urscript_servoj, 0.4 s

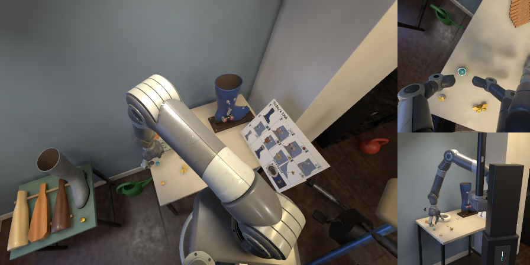R joints -53 62 1 96 -8 24 83, 380 438 52, 0 0 -100, 83 -56 0, 34, tips 0 -30 158, 30 125 157, 0 28 160, -30 125 157. Torso joints 891. Base. Head 5 59. Camera 8 163 1004, 51 5 -86, 9 -100 0
servoj([-0.9320, 1.0882, 0.0107, 1.6809, -0.1333, 0.4253, 1.4455])
rq_move(198)
set_thumb([0.000, -0.030, 0.158])
set_index([0.030, 0.125, 0.157])
set_middle([0.000, 0.028, 0.160])
set_ring([-0.030, 0.125, 0.157])
set_torso([0.891])
set_base([0.000, 0.000, 0.0000])
set_head([0.0875, 1.0276])

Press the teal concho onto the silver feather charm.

servoj([-0.9411, 1.1607, 0.0077, 1.6494, -0.1160, 0.3786, 1.4599])
set_index([0.030, 0.125, 0.156])
set_base([0.000, 0.000, 0.0001])
